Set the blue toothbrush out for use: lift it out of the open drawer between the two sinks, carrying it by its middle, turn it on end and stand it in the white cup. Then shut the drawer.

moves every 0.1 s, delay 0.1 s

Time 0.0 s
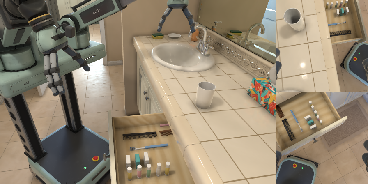C532 R452568371538592488471499404126t500425646i512574647m488574647e414524395 L542556465498591458400500505126t500575645i512426647m488426647e522511496

R500499500 L500499500
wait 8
L500500499t500499500i500501500m500501500
L499502498500501500500t500488500i500512500m500512500
L497506495501502500500i500512500m500512500
L494512491501504499500t500489500i500511500m500511500
L490519485502507499500t500493500i500511500m500511500
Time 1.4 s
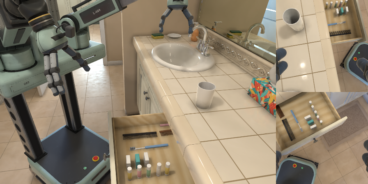C532 R452568371538592488471499404126t500425646i512574647m488574647e414524395 L542558464497591458400500507107t500563646i512438647m488438647e521513495

L487527479502510498500t500494500i500511500m500511500
L484533474503512498500t500495500i500511500m500511500
L482538472504514498500t500494499i500511499m500511499
L480540470504514498500t500493499i500511495m500511495
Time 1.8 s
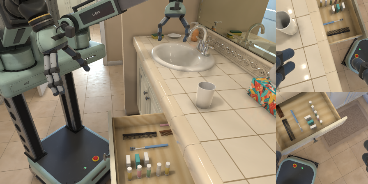C532 R452568371538592488471499404126t500425646i512574647m488574647e414524395 L537568457494592462402502519087t500556646i512452647m488452647e518520487

L480542469504515498500t500492499i500512490m500512490
L479542469504515497500t500491499i500513485m500513485
L479542469503515497500t500491496i500511489m500511489
L479542470503515497500t500491493i500510494m500510494
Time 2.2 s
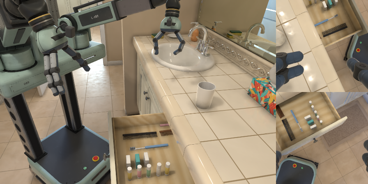C532 R452568371538592488471499404126t500425646i512574647m488574647e414524395 L531582447491594467406503535059t500545644i512469633m488469633e514531477

L479542470503515497500t500490489i500510498m500510498
L478542469504515497500t500488488i500506499m500506499
L478542469504515497500t500490491i500505499m500505499
L478542470504515497500t500492496
